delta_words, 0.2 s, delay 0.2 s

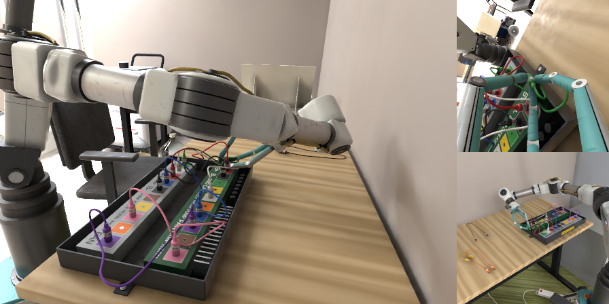R 0 298 716, -83 52 21, 51 85 -12, 9, tips 0 -15 200, 7 5 199, -7 4 199. Base. Camera 346, 1 36 93, 100 -2 0

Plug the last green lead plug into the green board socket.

R up 1 tipaway 0 open 4t500502500i504502500m495502500 B500500500
